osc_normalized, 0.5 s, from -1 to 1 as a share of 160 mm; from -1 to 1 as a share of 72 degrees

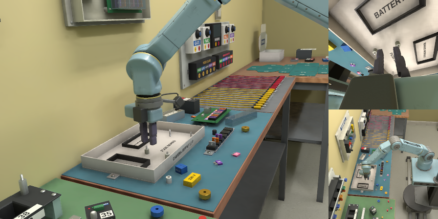R 623 222 54, 0 0 -100, 96 -27 0, 21. Base. Camera 230 855 342, 47 -84 -27, -88 -47 -6

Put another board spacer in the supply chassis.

[-0.203, 0.210, 0.056, 0.001, 0.006, -0.276, 0.41, 0.000, 0.000, 0.000]
